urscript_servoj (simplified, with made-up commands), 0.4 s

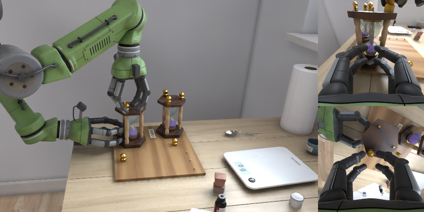R joints -32 4 46 65 116 152 126, 467 42 157, 0 -1 -100, 93 38 0, 23, tips 19 -20 146, 18 20 147, -18 19 147, -18 -19 147. L joints -51 -21 -2 91 69 66 2, 437 85 49, 98 11 -16, 11 -99 1, 13, tips 18 15 146, 18 -15 146, -18 -15 147, -18 15 146. Torso joints 727. Base. Camera 414 -733 506, 16 90 -41, 99 -16 4
right: servoj([-0.5571, 0.0703, 0.7954, 1.1321, 2.0210, 2.6601, 2.1947])
right: rq_move(208)
right: set_thumb([0.019, -0.020, 0.146])
right: set_index([0.018, 0.020, 0.147])
right: set_middle([-0.018, 0.019, 0.147])
right: set_ring([-0.018, -0.019, 0.147])
left: servoj([-0.8956, -0.3653, -0.0306, 1.5851, 1.2033, 1.1547, 0.0406])
left: rq_move(228)
left: set_thumb([0.018, 0.015, 0.146])
left: set_index([0.018, -0.015, 0.146])
left: set_middle([-0.018, -0.015, 0.147])
left: set_ring([-0.018, 0.015, 0.146])
set_torso([0.727])
set_base([0.000, 0.000, 0.0000])

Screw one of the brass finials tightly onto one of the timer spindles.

right: servoj([-0.5552, 0.0857, 0.8339, 1.0513, 2.0829, 2.5936, 1.8363])
right: rq_move(228)
right: set_thumb([0.019, -0.014, 0.146])
right: set_index([0.018, 0.014, 0.147])
right: set_middle([-0.018, 0.014, 0.147])
right: set_ring([-0.018, -0.014, 0.147])
left: servoj([-0.8884, -0.3636, -0.0364, 1.5734, 1.2150, 1.1432, 0.0514])
left: rq_move(227)
left: set_index([0.018, -0.015, 0.147])
left: set_middle([-0.018, -0.018, 0.147])
left: set_ring([-0.018, 0.016, 0.147])
set_base([0.000, 0.000, 0.0002])
